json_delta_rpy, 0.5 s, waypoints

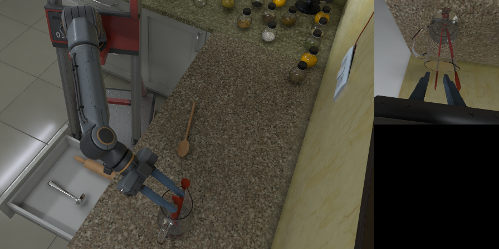R 860 454 1087, 30 79 -54, -93 36 1, 41. Camera 1206 435 1956, -58 3 -82, -6 99 8

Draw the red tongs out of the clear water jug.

{"arm": {"position": {"x": 0.0, "y": 0.2, "z": 0.1}, "grip": 0.00}}
